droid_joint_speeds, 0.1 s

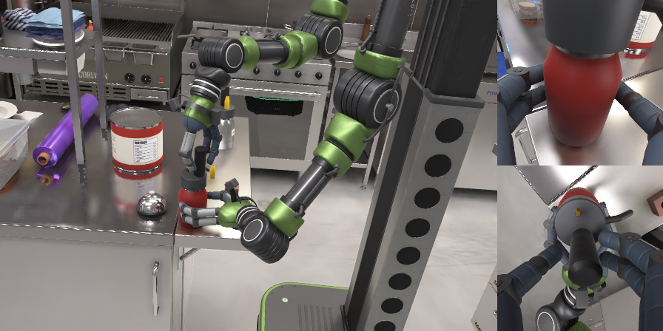R joints -50 20 76 10 -59 164, 442 227 172, -1 -2 -100, -45 -89 3, 35, tips 0 -26 145, 12 26 146, -12 26 146. L joints 38 1 45 74 -95 -40, 450 221 57, 88 -44 -17, -45 -89 0, 57, tips 0 38 145, 12 -36 146, -12 -36 146. Torso joints 818. Base. Camera 331 1110 652, 0 -88 -48, -99 -5 9

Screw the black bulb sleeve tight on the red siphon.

[0.20, 0.17, -0.26, 1.20, -0.64, -2.20, 0.72, 0.000, 0.000, 0.000, 0.000, 0.000, 0.000, 0.000, 0.000, 0.000, 0.00, 0.00, 0.00, 0.00, 0.00, 0.00, 0.67, 0.000, 0.000, 0.000, 0.000, 0.000, 0.000, 0.000, 0.000, 0.000, 0.000, 0.000, 0.000, 0.00]
